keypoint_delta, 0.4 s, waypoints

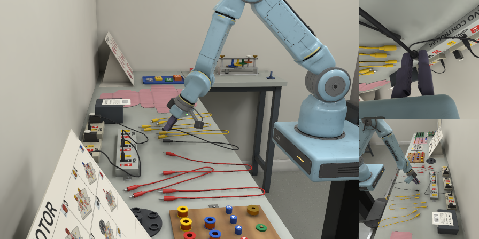R -30 436 1172, -52 85 5, -41 -20 -89, 10. Base. Camera 511, 1 33 94, 100 -2 0

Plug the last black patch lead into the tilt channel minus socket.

R459443513549522470539521511 B500501500
